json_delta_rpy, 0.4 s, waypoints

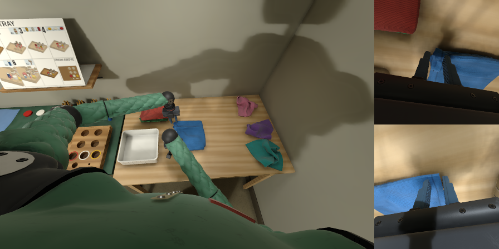R 493 179 806, 16 -5 -99, -25 96 -9, 25. L 682 247 822, -11 -15 -98, 28 -95 12, 26. Base. Camera 130 22 1678, 53 12 -84, 23 -97 0

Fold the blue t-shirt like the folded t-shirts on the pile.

{"right": {"position": {"x": 0.0, "y": 0.0, "z": -14.0}, "rotation": {"roll": 0.1, "pitch": 0.0, "yaw": 0.0}, "grip": 0.19}, "left": {"position": {"x": -1.5, "y": -2.4, "z": -12.0}, "rotation": {"roll": -0.4, "pitch": -0.2, "yaw": 0.0}, "grip": 0.20}, "base": {"forward": 0.1, "left": -0.1, "turn_left": 0.0}}
